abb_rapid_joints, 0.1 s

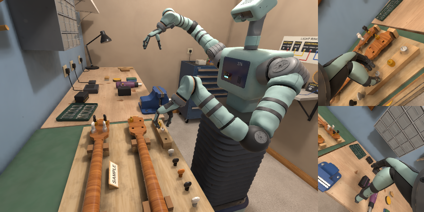R joints 149 93 -123 112 -103 77 -159, 465 -314 358, 0 0 -100, 100 0 0, 81, tips 13 -10 103, 18 89 104, 3 90 105. L joints 42 30 -28 111 63 -120 87, 514 139 78, 0 0 -100, -100 -1 0, 27, tips 12 -19 104, 20 -59 105, 6 -59 105. Torso joints 279. Base. Camera 697 663 423, -26 -87 -42, -96 27 6
T_ROB_R: MoveAbsJ [149.3,93.3,-123.1,111.5,-103.2,77.0,-159.4], vmax, fine, tool0;
T_ROB_R: g_MoveTo 80.6;
T_ROB_R: Set_thumb [12.6,-10.3,103.3];
T_ROB_R: Set_index [17.8,89.0,104.3];
T_ROB_R: Set_middle [3.4,89.6,105.3];
T_ROB_L: MoveAbsJ [42.5,29.9,-28.5,111.0,62.5,-120.0,86.7], vmax, fine, tool0;
T_ROB_L: g_MoveTo 27.3;
T_ROB_L: Set_thumb [12.2,-18.9,104.3];
T_ROB_L: Set_index [20.1,-58.6,105.1];
T_ROB_L: Set_middle [5.5,-59.0,105.1];
Set_torso [279.2];
Set_base [0.0,0.0,0.0];

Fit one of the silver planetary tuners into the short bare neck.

T_ROB_L: MoveAbsJ [41.0,30.0,-29.6,110.1,59.2,-116.1,84.8], vmax, fine, tool0;
T_ROB_L: g_MoveTo 27.9;
T_ROB_L: Set_thumb [12.4,-18.6,104.3];
T_ROB_L: Set_index [20.0,-58.7,105.1];
Set_base [0.0,0.1,0.0];
